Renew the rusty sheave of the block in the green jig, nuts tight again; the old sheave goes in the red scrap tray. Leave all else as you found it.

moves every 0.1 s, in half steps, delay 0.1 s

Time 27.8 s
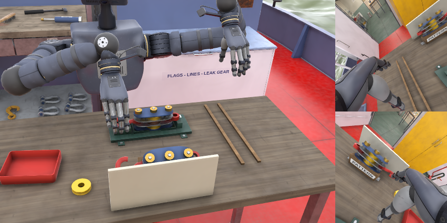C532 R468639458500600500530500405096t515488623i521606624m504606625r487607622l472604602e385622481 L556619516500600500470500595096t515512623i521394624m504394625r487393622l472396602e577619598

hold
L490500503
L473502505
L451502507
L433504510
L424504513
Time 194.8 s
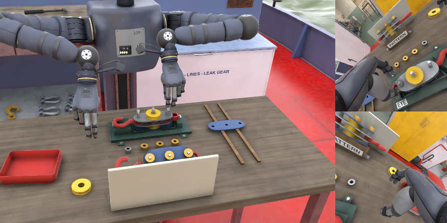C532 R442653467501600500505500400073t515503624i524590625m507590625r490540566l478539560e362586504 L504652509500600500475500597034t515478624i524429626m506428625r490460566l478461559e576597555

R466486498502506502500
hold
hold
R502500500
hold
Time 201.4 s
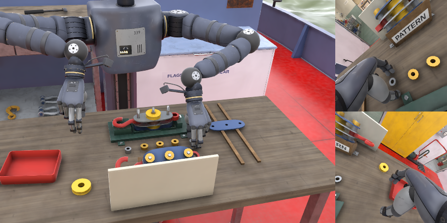C532 R434650467500600500500500400073t515503624i524590625m507590625r490540566l478539560e355587508 L526677482500600500475500597057t515490625i524418626m506418626r490459560l479460555e581612558

Lt500503500r500500502
L500498500r500500502l500500502
L500482500
L498460502498500500500r500500502l500500502
L492442506r500501501
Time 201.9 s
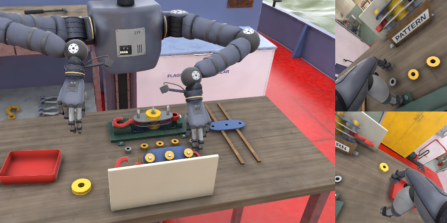C532 R434650467500600500500500400073t515503624i524590625m507590625r490540566l478539560e355587508 L526676482500600500475500597077t515499625i524408626m506408626r490459565l478460558e581611558

L481434513r500501501l501500501
L463434524e492460494
L444438535l501501501e485458485
L436442540
L433450542500500500500
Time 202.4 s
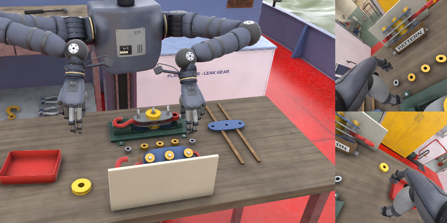C532 R434650467500600500500500400073t515503624i524590625m507590625r490540566l478539560e355587508 L519659487500600499475501597077t515499625i524408626m506408626r490460566l479461559e580603557

L427466546
L423484550500500500500
L423496550e456482457
L429500546
L444500535500500500500
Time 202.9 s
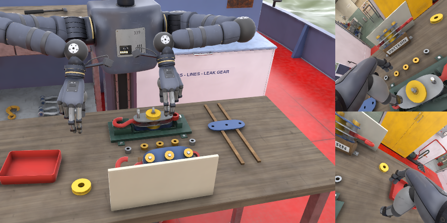C532 R434650467500600500500500400073t515503624i524590625m507590625r490540566l478539560e355587508 L500652499500600498475502597077t515499625i524408626m506408626r490460566l479461560e571597548

L463500524
L483500513
L496500504500502500500
L500500500
hold
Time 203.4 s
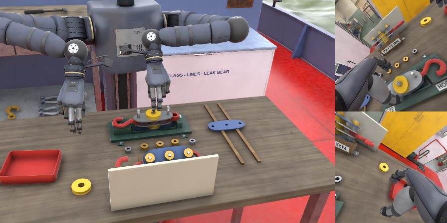C532 R434650467500600500500500400073t515503624i524590625m507590625r490540566l478539560e355587508 L491652505500600498475502597077t515499625i524408626m506408626r490460566l479461560e564595543

L500502500
L500518500
L500538500
L500552500
L502556500500502500500e496528494
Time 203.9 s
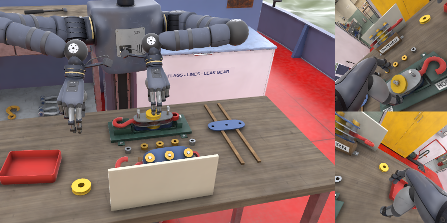C532 R434650467500600500500500400073t515503624i524590625m507590625r490540566l478539560e355587508 L491657505501600498475502597077t515499625i524408626m506408626r490460566l479461560e564598542

L500550500
L500536500
L500520500
hold
hold
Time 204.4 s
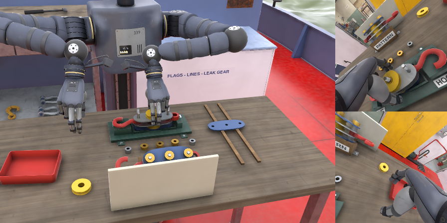C532 R434650467500600500500500400073t515503624i524590625m507590625r490540566l478539560e355587508 L491667505501600498476502597077t515499625i524408626m506408626r490460566l479461560e564604541

hold
Lt500496500i500503500m500505500
hold
Lm500505500
Lt500497500i500503500m500505500
Lt500497500m500505500
Lt500497500i500503500m500505500
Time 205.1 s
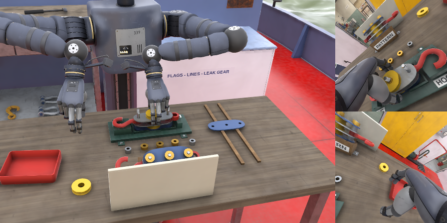C532 R434650467500600500500500400073t515503624i524590625m507590625r490540566l478539560e355587508 L491667505501600498476502597068t515495625i523411626m506414626r490460566l479461560e564604541

Lt500497500i500503500m500505500
Lt500497500i500503500m500505500
Lt500496500i500503500m500500499
Li500503500
Lt500501500i500504500m500499500
